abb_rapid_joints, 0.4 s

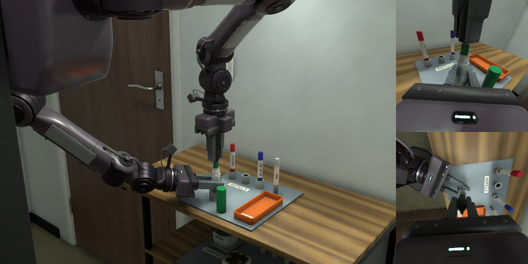R joints 89 26 -125 88 -55 0 -106, 482 -145 141, 0 0 -100, 98 -20 0, 20. L joints 16 1 -68 47 17 22 -154, 486 -151 57, 67 -72 -18, -73 -68 0, 23. Torso joints 944. Base. Camera -541 -726 639, 80 50 -34, 52 -85 -1
T_ROB_R: MoveAbsJ [89.2,25.8,-124.5,87.6,-54.9,0.2,-106.4], vmax, fine, tool0;
T_ROB_R: g_MoveTo 20.4;
T_ROB_L: MoveAbsJ [16.1,1.2,-67.7,46.5,17.4,22.0,-154.5], vmax, fine, tool0;
T_ROB_L: g_MoveTo 23.2;
Set_torso [944.3];
Set_base [0.0,0.0,0.0];

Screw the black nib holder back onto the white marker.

T_ROB_R: MoveAbsJ [86.2,24.5,-125.4,84.2,-52.7,-0.4,-107.7], vmax, fine, tool0;
T_ROB_R: g_MoveTo 0.0;
T_ROB_L: MoveAbsJ [16.0,1.2,-67.7,46.6,17.4,22.0,-154.5], vmax, fine, tool0;
T_ROB_L: g_MoveTo 0.0;
Set_base [0.1,0.1,0.0];
